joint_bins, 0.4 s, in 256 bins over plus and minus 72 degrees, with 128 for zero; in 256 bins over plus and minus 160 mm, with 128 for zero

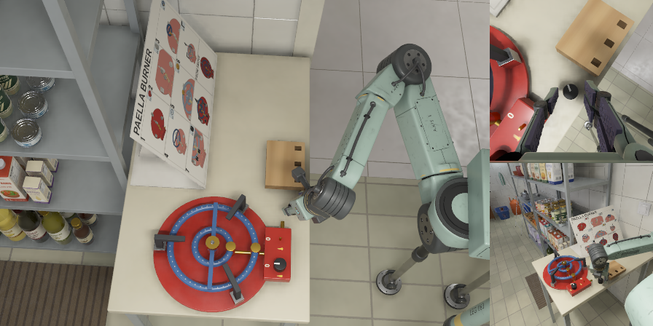R joints 72 104 -75 145 92 -99 -57, 550 -52 45, 23 -28 -93, -76 -65 0, 45. Torso joints 588. Camera 628 482 1323, 5 -44 -90, -99 -15 3

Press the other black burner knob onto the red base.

128 127 124 129 124 129 129 96 128
